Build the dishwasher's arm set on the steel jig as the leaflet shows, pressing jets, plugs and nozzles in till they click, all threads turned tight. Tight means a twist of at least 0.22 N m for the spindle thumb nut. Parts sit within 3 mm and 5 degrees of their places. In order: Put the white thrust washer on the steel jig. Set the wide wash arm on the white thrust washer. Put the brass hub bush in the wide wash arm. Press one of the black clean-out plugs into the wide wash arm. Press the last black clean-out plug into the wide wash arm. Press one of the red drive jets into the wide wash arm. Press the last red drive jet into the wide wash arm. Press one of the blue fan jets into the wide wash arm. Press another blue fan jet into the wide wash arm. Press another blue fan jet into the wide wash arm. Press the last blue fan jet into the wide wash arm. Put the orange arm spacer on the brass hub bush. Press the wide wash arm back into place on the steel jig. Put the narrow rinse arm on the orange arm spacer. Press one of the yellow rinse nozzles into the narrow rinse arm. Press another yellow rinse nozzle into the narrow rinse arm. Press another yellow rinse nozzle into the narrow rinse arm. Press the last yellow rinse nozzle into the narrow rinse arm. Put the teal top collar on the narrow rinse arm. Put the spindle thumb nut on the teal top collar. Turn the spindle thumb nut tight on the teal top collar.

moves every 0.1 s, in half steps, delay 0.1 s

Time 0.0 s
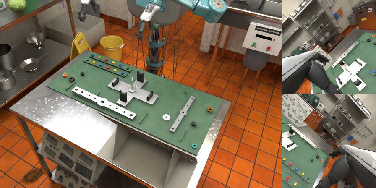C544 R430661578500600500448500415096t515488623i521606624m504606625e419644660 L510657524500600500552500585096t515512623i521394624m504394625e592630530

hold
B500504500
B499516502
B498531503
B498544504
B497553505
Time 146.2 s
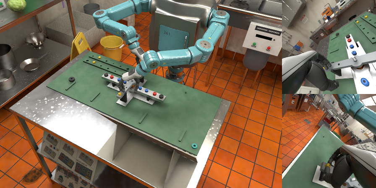C544 R507720530499600496571497430004t518533607i518559609m506546562e444679602 L491713481500600500600500502049t515485624i521421626m504421625e580671505

R498486500t500497501i500503500 L589488419500466500500
R491470506t500495500i499507499m500499502 L595494412500454500500
R466470525t500495501i499508499m500499506 L596496412500446500500
R437484546t500497499 L594498416502442500500
R413500561i500502499m500500506 L589500417500440500500
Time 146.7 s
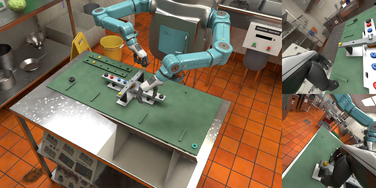C544 R502715533499600496571498430014t517526607i517567608m506544566e442677605 L515711459500600500592500540049t515485624i521421626m504421625e601668497

R401508569502500498500m500500506 L587502418500438498500e550486494
R396514574m500499505 L589504421500438498500e542486497
R396520574504500501500m500499504 L589504419500440500500e535490499
R396524574504500501500 L589506417500440500500
R397528572 L592508413500440500500
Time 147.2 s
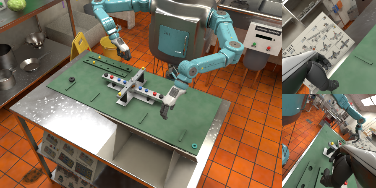C544 R476718552500600497571498430014t517526606i517568607m506543574e437674634 L538712437499600500557500582049t515485624i521421626m504421625e614666495

R397530572504500499500 L596512412500444498500
R399530572 L594514414498450500500
R401532571504500501500 L586516422498462500500
R403536569 L571518433498474500500
R413538561 L546522457
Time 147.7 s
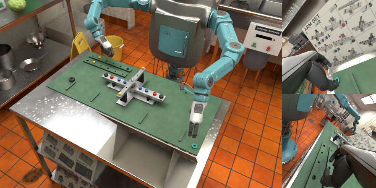C544 R449726571500600499571499430014t517526606i517568607m506543574e440670654 L562715415499600500516500599049t515485624i521421626m504421625e614667495

R428536550 L523524476
R454532533 L508514490500500498500
R476528517
R491518506
hold
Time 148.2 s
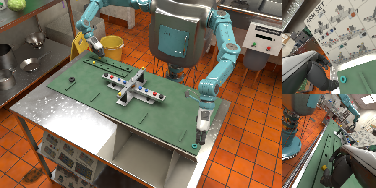C544 R436735581500600500571500430014t517526606i517568607m506543574e442669659 L567719411500600500512500599049t515485624i521421626m504421625e611669496

hold
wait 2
L500502500t500501500i500499500m500501500
Lt500506501i499492501m500511495
Lt500516501i497483501m501526480
Lt500523499i495480499m502532461
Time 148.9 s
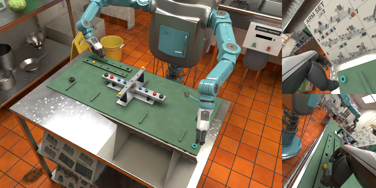C544 R436735581500600500571500430014t517526606i517568607m506543574e442669659 L567719411500600500513500599050t515486625i521419626m504424624e611669496

Lt500520498i495482497m502521458
Lt500513498m501509472
Lm501501489
Lm500501496
hold
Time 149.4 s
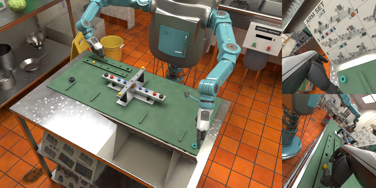C544 R436735581500600500571500430014t517526606i517568607m506543574e442669659 L567719411500600500513500599071t515512623i515395624m506456577e611669496

R502504500t500504500i500496500 Lm500500498
R504512501t500505500
R504518501i500495500
R502518500i500495500
R500514500i500495500
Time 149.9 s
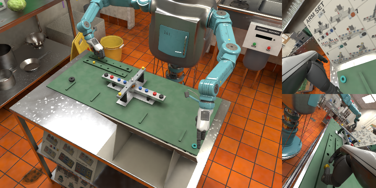C544 R436737581500600500571500430008t517531606i518563608m506543574e442669658 L567719411500600500513500599072t515512623i515394624m506456574e611669496

R500508500t500502500i500495500
Rt500503500i500495500
Rt500501500i500499500
Rt501503498i501496497m500500499
Rt501509495i502491494m500500497
Rt502514492i503486491
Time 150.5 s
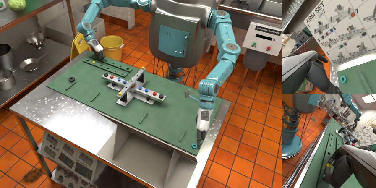C544 R436739581500600500571500430004t517532606i518559608m507543574e442670658 L567719411500600500513500599072t515512623i515394624m506456574e611669496

Rt501513493m500500497
Rt501515492i503485491m500500497
Rm500500497 Lt500495502i500506502
R500488498m500500497 L500508500t500488502i500511502
R501470496 L500522500t500485501i500515500
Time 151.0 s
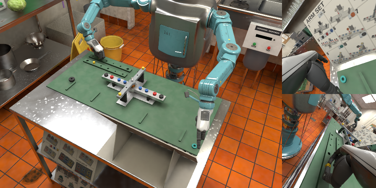C544 R436739581500600500571500430002t518534606i518559608m507544569e442670658 L567719411500600500513500599071t515511623i515396624m506456574e611669496

R513460476m500500497 L500550500t500488498i500511497
R528462447 L500578500t500491493i500509490
R544464417m500500497e483512447 L500580500t500490486i501511483
R552464399e481516428 L500560500t500490485i501511486
R558464390500500500500 L500532500t501490488i501509492
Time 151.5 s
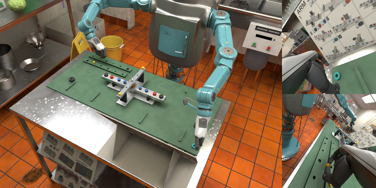C544 R442730571500600500571500430002t518534606i518559608m507544565e440671653 L567733411500600501513499599039t516491618i516418615m506456574e608676497

R561468388m500501499 Lt500495494i500503498
R559470388 Lt500497498i500503500
R559472388 Li500501500
R561474386 Lt500496499i500504499m500500499
R561474386e518500389 Lt500497500i500501500m500501500
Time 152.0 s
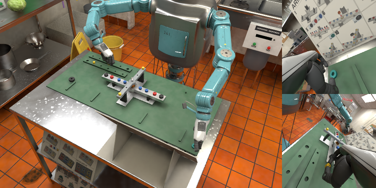C544 R457722541500600501571500430003t518534606i518559608m507544563e437676626 L567737411500600500513500599025t516482606i516427608m506456574e607678497

R561476388e526492387 Lt500497500i500503499m500500499
R559478388e536488387 Lt501500500i500499500m500500501
R559480386
R559482386
R555488395
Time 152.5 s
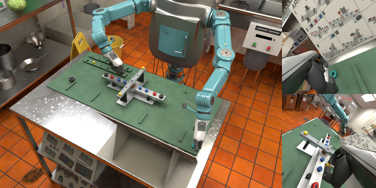C544 R473715511500600501571501430003t518534606i518559608m507544563e446674595 L567737411500600500513500599022t517479606i517428607m506457574e607678497

R548494410
R535502434 L500500500
R521510459
R508512481
hold
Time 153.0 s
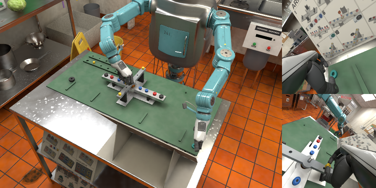C544 R485714490500600501571500430003t518534606i518559608m507544563e461672575 L567737411500600500513500599022t517479606i517428607m506456575e607678497

R498502500
hold
hold
R498506500
R498512500
R498516500
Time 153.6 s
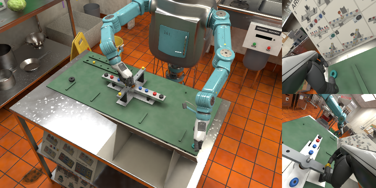C544 R485716489500600500571500430003t518534606i518559608m507544563e462673575 L567737411500600500513500599022t517479606i517428607m506456575e607678497

R500516500
R500514500
R500510500
hold
R500508500
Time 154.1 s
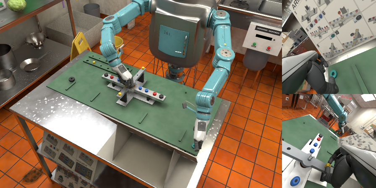C544 R484718489500600500571500430003t518534606i518559608m507544563e462675575 L567737411500600500513500599022t517479606i517428607m506456575e607678497

hold
hold
R500516500t503519489i505480486
R500524500t503520488i505479485m500501499
R500528500
R500532500
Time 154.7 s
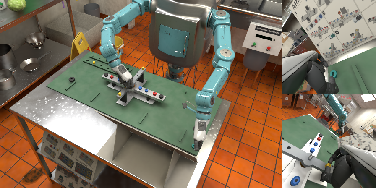C544 R484720489500600499571500430003t518534606i518559608m507545563e462675575 L567737411500600500513500599022t517479606i517428607m506456575e607678497

hold
hold
R500518500
R500512500e498496500
R500504500
R500496500
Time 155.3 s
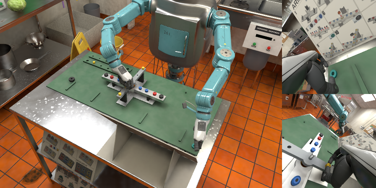C544 R484720489500600499571500430003t518534606i518559608m507545562e462675575 L567737411500600500513500599022t517479606i517428607m506456575e607678497

R500496500
R500496500t503521487i505479486
hold
hold
hold
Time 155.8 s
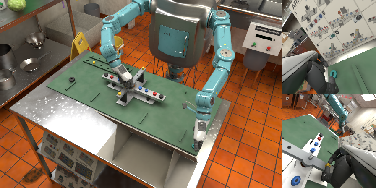C544 R484720490500600500571500430003t518533607i518558609m507545562e462674575 L567737411500600500513500599022t517479606i517428607m506456575e607678497

R500502500t502517490i504484489
R500504500t500506497i501494497
Rt500499500i500501500
R500500500t500498500
R498486502t500497500i500502500
R494472507t500497500i500502500
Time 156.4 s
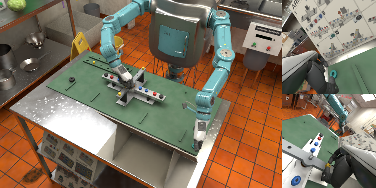C544 R484720490500600500571500430005t518532607i518559609m507545562e462674575 L567737411500600500513500599022t517479606i517428607m506456575e607678497

R479472530t500495500i499507500m500499502
R459482557500502500500t500495500i499508499m500498506
R440494581t499497500m500498507
R431504594500504498500i500502499m500499507e432506596
R430512600500504498500m500500506e439506604
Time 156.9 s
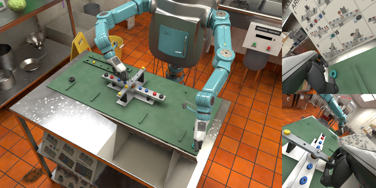C544 R475715503500600499570500429014t517526607i517568608m507543569e452674586 L567737411500600500513500599022t517479606i517428607m506456575e607678497

R429516601502506500500e450504602
R427520601502506500500
R427522601502506498500
R430524600502506498500m500500501
R430526598500506500500
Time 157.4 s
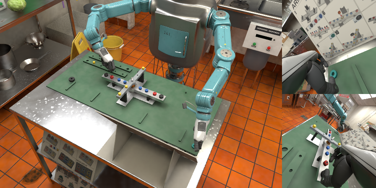C544 R456719529500600500566500425014t517526607i517568608m507543574e439675614 L567737411500600500513500599022t517479606i517428607m506456575e607678497

R430528598500504500500
R430528598502504498500
R430532596502506498500
R433534592e505484571
R442532582500502500500
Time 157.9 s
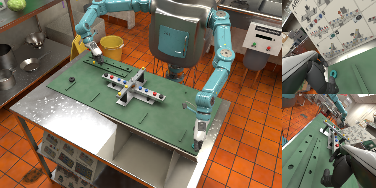C544 R437727555500600500562500422014t517526607i517568608m507543574e437675638 L567737411500600500513500599022t517479606i517428607m506456575e607678497

R451530565500502500500
R468530542502502500500
R485526521
R494516507
hold
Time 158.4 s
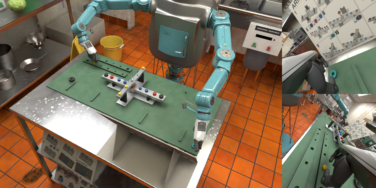C544 R428735568500600500561500421014t517526607i517568608m507543574e439673648 L567737411500600500513500599022t517479606i517428607m506456575e607678497

R500502500
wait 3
R504508499t501505500i501495500
R504518499
R504520501i500495500
R502516500t500502500i500495500
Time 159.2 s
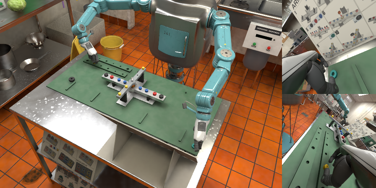C544 R429737568500600500561500421009t517529607i518564608m507543574e439674648 L567737411500600500513500599022t517479606i517428607m506456575e607678497

Ri500495500
Rt500502500i501495500
Rt500503500i501495500
Rt500502499i500498499
Rt501508495i501493495m500500497
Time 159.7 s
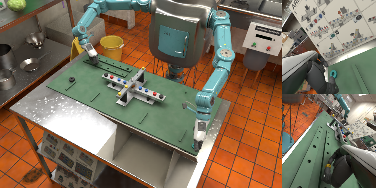C544 R429739568500600500561500421004t517532607i519558608m507543574e439675648 L567737411500600500513500599022t517479606i517428607m506456575e607678497

Rt502513492i503488491
Rt502514492i503487491m500500497
Rt501510495i502490494m500500497
Rt500505497i501493496m500500497
R500492500i501494496m500500497
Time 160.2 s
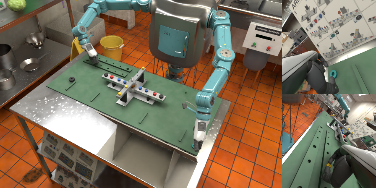C544 R429739568500600500561500421003t518533606i518558608m507543571e439675648 L567737411500600500513500599022t517479606i517428607m506456575e607678497

R500474498m500500497
R515460487m500500497
R542458468
R568460451t500504498m500500497
R587460437
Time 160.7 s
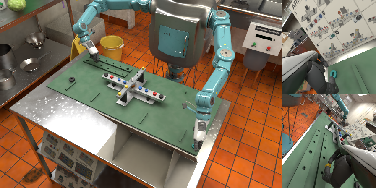C544 R433732565500600500561500421003t518533606i518559608m507543566e439673648 L567737411500600500513500599022t517479606i517428607m506456575e607678497

R595462428
R600464425m500501499e492502441
R600466425
R602468426
R602470426
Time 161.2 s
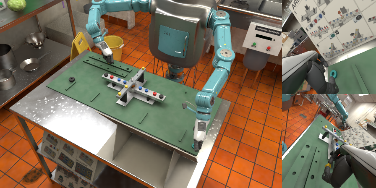C544 R457722546500600500561501421003t518533606i518559608m507544563e437674634 L567737411500600500513500599022t517479606i517428607m506456575e607678497

R602472426
R602474426e515496403
R602478426e521490400
R595482430t500506497i502492496e529494404
R583488438t500507496i502490495
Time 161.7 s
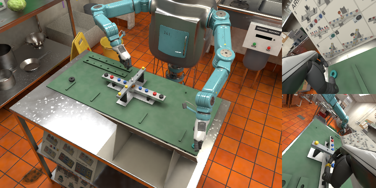C544 R485715527500600501561501421003t518533606i518559608m507544563e440674609 L567737411500600500513500599022t517479606i517428607m506456575e607678497

R563496452t500509495i502489494
R539508471t500510494i502488492
R519512486t500509495i502488493m500501499
R507508495t500505497i502492495
Rt500504498i502493496
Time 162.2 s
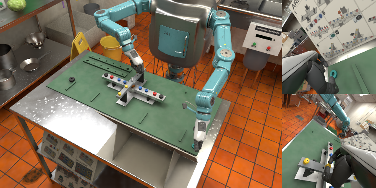C544 R499715516500600501561500421003t518533606i518559608m507545563e446675594 L567737411500600500513500599022t517479606i517428607m506456575e607678497

hold
Ri501493496
hold
hold
R500506500496500501500
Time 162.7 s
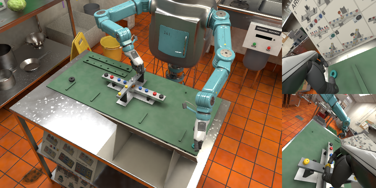C544 R499715516500600500561500421004t518533606i519559608m507545562e446675594 L567737411500600500513500599022t517479606i517428607m506456575e607678497

R502512500493500503500
R502514502
R500514502498500500500
R500514500
R500512500
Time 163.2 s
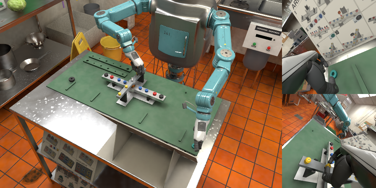C544 R499718516499600497561498421004t518533606i518559608m507545562e446677596 L567737411500600500513500599022t517479606i517428607m506456575e607678497

Rt500506497i502492495
Rt500507496i502490494
Rt500509496i502489494
R500506500t500510495i502488493
Rt501512494i503486492
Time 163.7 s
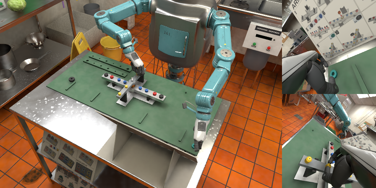C544 R499719516499600497561498421004t518533606i518559607m507545562e446678596 L567737411500600500513500599022t517479606i517428607m506456575e607678497

R500510500t502518490i504481488m500500501
R500518500t502519489i504480487
R500524500i504480486
R500530500i504480486
R500528500
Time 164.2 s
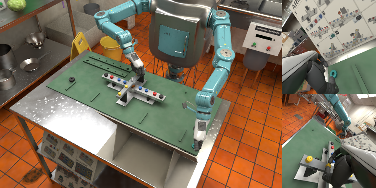C544 R499720516499600496561497421004t517533606i519559607m507545563e446678596 L567737411500600500513500599022t517479606i517428607m506456575e607678497

Rt503520488i504481487
R500520500
R500514500
R500506500
R500498500
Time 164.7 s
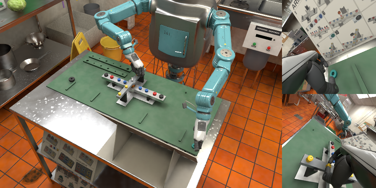C544 R500720516499600496561497421004t517533606i518559607m507545563e446679596 L567737411500600500513500599022t517479606i517428607m506456575e607678497

R500494500
R500494500
hold
Rt502516490i503483489m500500499
Rt502512492i503487492m500500498
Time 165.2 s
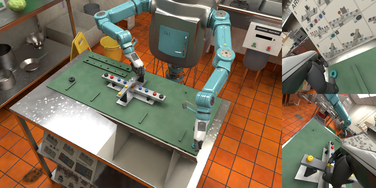C544 R500720516499600497561498421003t517534606i518559608m507545563e446678596 L567737411500600500513500599022t517479606i517428607m506456575e607678497

Rt501508495i502491495
hold
Rm500500501
hold
Rt500506497i500493496
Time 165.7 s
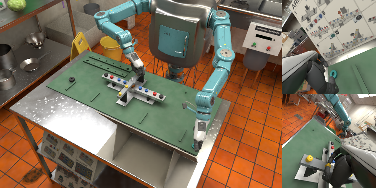C544 R499720516499600497561498421003t518534606i520559608m507545562e446678596 L567737411500600500513500599022t517479606i517428607m506456575e607678497

R500502500t500502499i500497499m500500499
R500504500t500499500i500501500
hold
R500500500t500497500i500502500
R496486499t500497500i500503500
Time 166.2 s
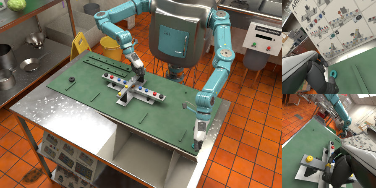C544 R499720516499600497561498421005t518532606i519560608m507545561e446678596 L567737411500600500513500599022t517479606i517428607m506456575e607678497

R487474501t500494501i500507500m500499502
R456478505500506500500t499490500i498511499m500499506
R424490510500512500500t497487501i497515500e479486541
R395504512500522500500t498490501m500500506e477492552
R381512513500530500500t498495500m499500506e477496560
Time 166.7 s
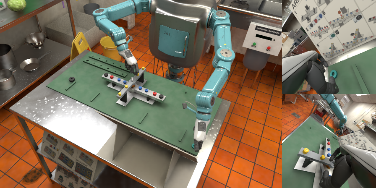C544 R488716517499600497556498417025t516519607i517574608m507544567e444676600 L567737411500600500513500599022t517479606i517428607m506456575e607678497

R376516516502538498500m499500506
R374518516502542498500t501499499m500499504
R374520516502546500500
R376522516502548500500t501500500m500500501
R376522514500550500500
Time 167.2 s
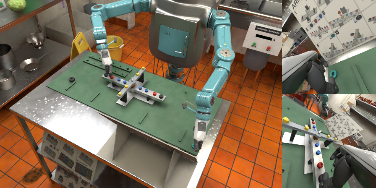C544 R455721521499600499522499403029t516516607i516578608m506543574e439676615 L567737411500600500513500599022t517479606i517428607m506456575e607678497

R376524514500550500500e495496525
R376526516502548500500 Le504494499
R378526515502544500500
R378528515500540500500
R382530516500536500500
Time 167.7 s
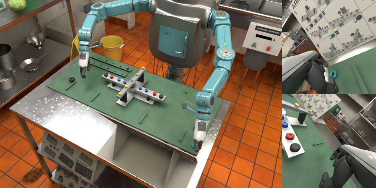C544 R422727525500600500479500402030t516516607i516578608m506544574e438676620 L567737411500600500513500599022t517479606i517428607m506456575e607677497

R397532513502526502500
R418530509500516502500
R448530505500508502500
R473526502
R490516500
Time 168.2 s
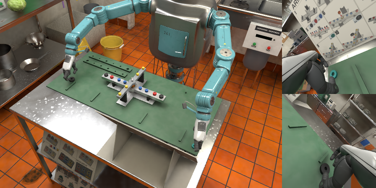C544 R400735528500600500462500407030t516516607i516578608m506544574e439679616 L567737411500600500513500599022t517479606i517428607m506456575e607677497

hold
hold
hold
hold
L500514500t500495500i500504500
L500526500498500502500
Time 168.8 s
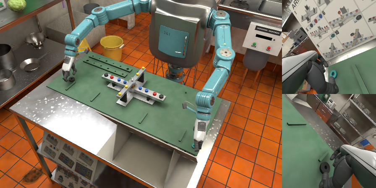C544 R400737528500600500462500407030t516516607i516578608m506544574e440680615 L567737411500600500513500599022t517479606i517428607m506456575e607677497

L500530500i500504500
R500500500 L500522500t500498500i500504500
L500514502t500498500i500504500
Li500504500
Lt501497500i501504500
